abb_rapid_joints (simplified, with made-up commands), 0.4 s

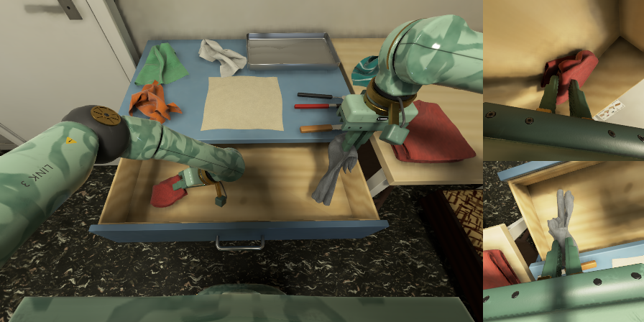R joints 99 56 -90 119 122 -108 98, 448 -240 891, -1 0 -100, 0 100 0, 7. L joints 84 2 -130 71 114 -119 148, 453 192 668, 0 77 -64, -43 58 69, 18. Torso joints 241. Base. Head 0 58. Camera 177 0 1260, 53 0 -85, 0 -100 0
T_ROB_R: MoveAbsJ [98.8,56.0,-89.6,119.1,122.3,-108.0,98.0], v10, fine, tool0;
T_ROB_R: g_MoveTo 7.4;
T_ROB_L: MoveAbsJ [83.6,2.0,-129.9,71.3,113.8,-118.9,148.0], v10, fine, tool0;
T_ROB_L: g_MoveTo 18.0;
Set_torso [241.0];
Set_base [0.0,0.0,0.0];
Set_head [0.0,58.1];

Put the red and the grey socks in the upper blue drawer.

T_ROB_R: g_MoveTo 7.8;
T_ROB_L: MoveAbsJ [84.5,1.6,-130.0,72.1,114.7,-119.4,149.0], v20, fine, tool0;
T_ROB_L: g_MoveTo 26.0;
Set_base [0.0,0.1,0.0];
